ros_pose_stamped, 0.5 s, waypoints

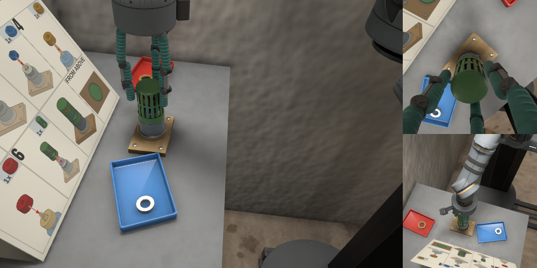R 558 -118 126, 0 0 -100, -12 -99 0, 61. Base. Camera 438 353 485, 2 -71 -70, -99 -9 7
pose: {position: {x: 0.5584, y: -0.1184, z: 0.1262}, orientation: {x: -0.998, y: 0.059, z: 0.000, w: 0.001}}
gripper: {position: 0.0611}
base: {forward: 0.0000, left: 0.0000, turn_left: 0.000}

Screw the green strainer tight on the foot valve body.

pose: {position: {x: 0.5586, y: -0.1184, z: 0.1262}, orientation: {x: -0.908, y: -0.419, z: 0.001, w: 0.000}}
base: {forward: 0.0000, left: 0.0001, turn_left: 0.000}
